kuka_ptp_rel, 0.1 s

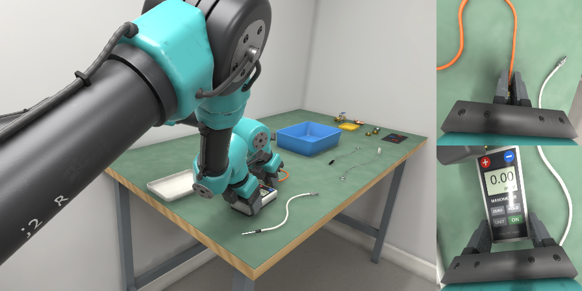R joints -15 58 99 -98 23 99, 754 -6 27, 49 2 -87, 5 -100 0, 65. L joints -6 79 34 157 -39 21, 918 21 27, 52 -10 -85, 5 -99 15, 9. Camera 181 -432 443, 69 64 -34, 69 -72 5

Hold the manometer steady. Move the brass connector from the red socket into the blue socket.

R: GRIP(54.8)
L: PTP_REL {A1 -0.32, A2 0.99, A3 -2.02, A4 0.25, A5 -1.06, A6 -0.18}
L: GRIP(0.0)
